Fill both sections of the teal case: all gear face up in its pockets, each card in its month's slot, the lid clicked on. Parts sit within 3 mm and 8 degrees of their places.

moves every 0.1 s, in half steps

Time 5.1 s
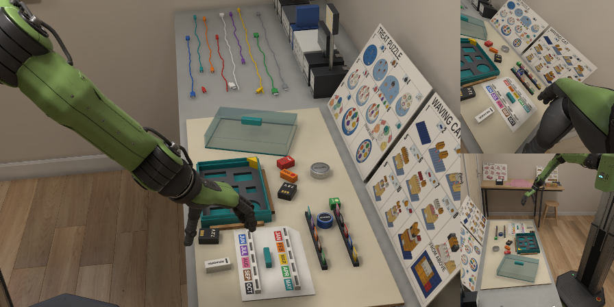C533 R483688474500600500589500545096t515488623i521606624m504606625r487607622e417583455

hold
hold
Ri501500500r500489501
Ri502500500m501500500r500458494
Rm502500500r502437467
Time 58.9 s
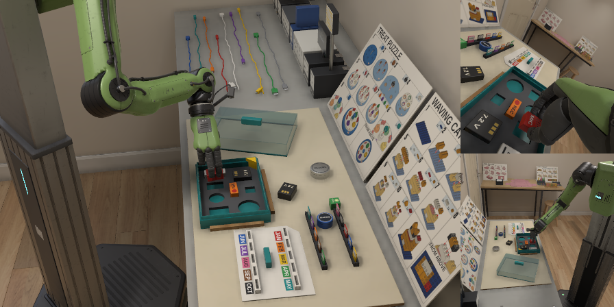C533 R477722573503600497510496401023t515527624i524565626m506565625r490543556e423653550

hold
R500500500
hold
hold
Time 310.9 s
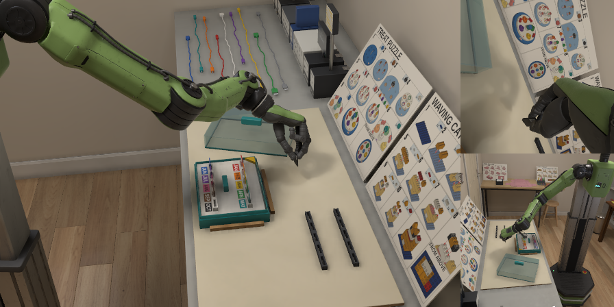C533 R527717578519582447596496529000t515539624i524552625m506552625r490544555e464652535

R405484444494514490500
R406482447496512491500
R407484445498510492500
R406486443498510495500
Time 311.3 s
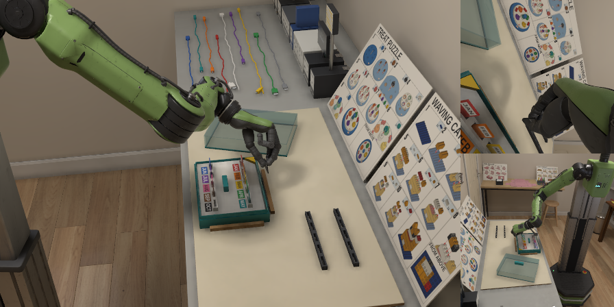C533 R508713567520580444597490522000t515539624i524552625m506552625r490544555e464651520

R406494443502510496500
R406502443504510500500
R409514442504510505500
R412522444507510508500
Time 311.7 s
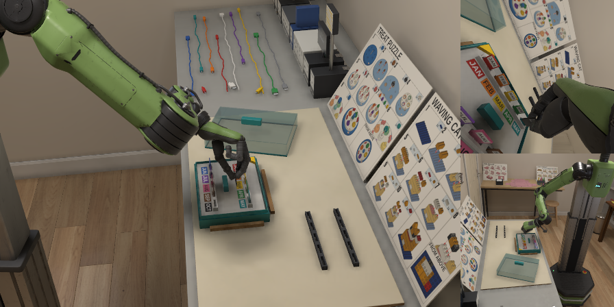C533 R488714555516582446598490515000t515539624i524552625m506552625r490544555e462650509

R426522451507510508500
R445518463506510506500
R466512479503506504500
R484506491501502503500
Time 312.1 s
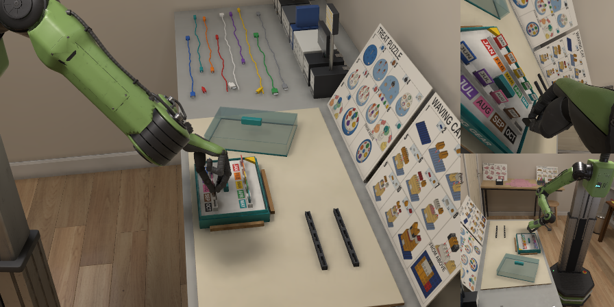C533 R478718548511585448599494510000t515539624i524552625m506552625r490544555e457651501

hold
R497502501
hold
hold
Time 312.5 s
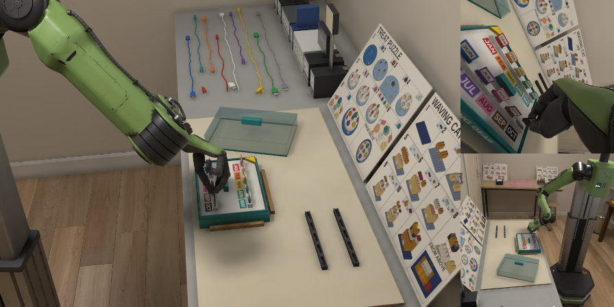C533 R478718548510585448599494510000t515539624i524552625m506552625r490544555e457652501

R499510497501502503500
R499520493
R499522493501500503500
R501518498501500503500
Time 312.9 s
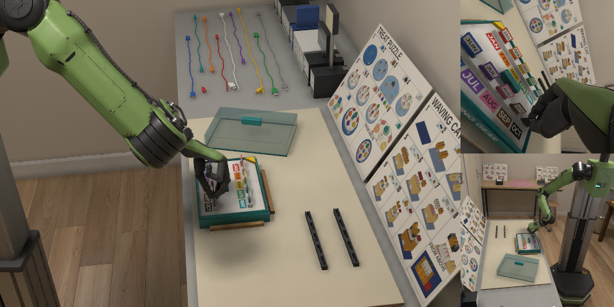C533 R478721547508585449599496509000t515539624i524552625m506552625r490544555e456653501

R500514500501500503500
R499512502
hold
R500502500
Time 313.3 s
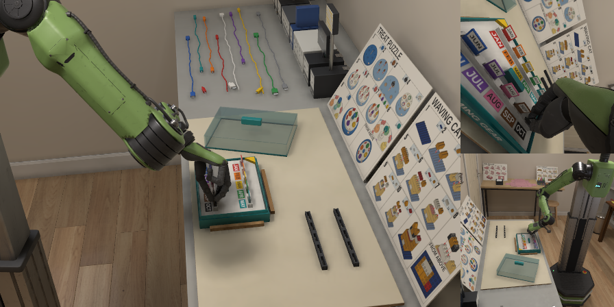C533 R478723547507586449600497509000t515539624i524552625m506552625r490544555e455654501

hold
hold
Rt500504499i499497499m500498499
Rt499500500i500501500m500499500
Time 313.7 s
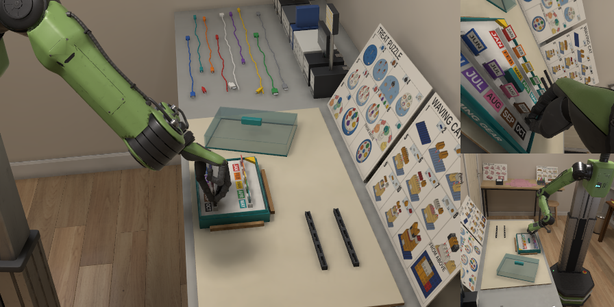C533 R478723547507586449600497509000t515538624i524552625m506552625r490544555e455654501

Rt500499500i500502500m500502500
Rt500497500i500503500m500503500
Rt500496500i500504500m500504500
Rt500494500i500508500m500508500r500499502
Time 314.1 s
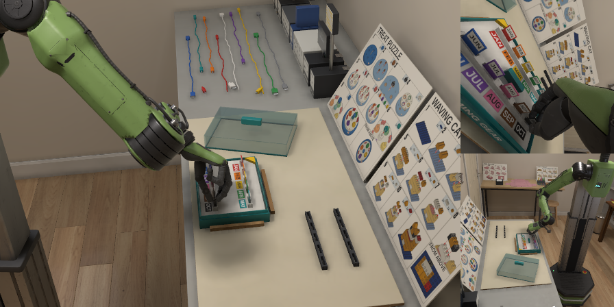C533 R478723547507586449600497509007t515534625i524556625m506556625r490544555e455654501

Rt500497500r500497506
Rr500497506
Rr500498506
Rr500500505
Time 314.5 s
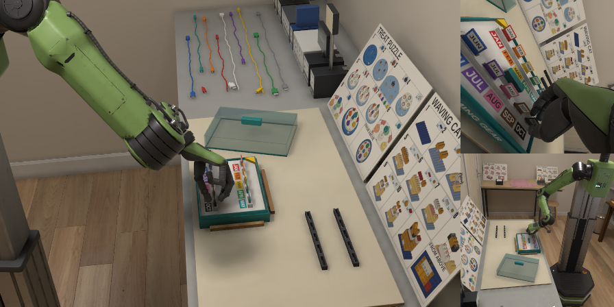C533 R478723547507586449600497509015t515532625i524562625m506562625r490540563e455654501

hold
Rr500500502
hold
hold
R501482503499496497500t500493500i500507500m500507500
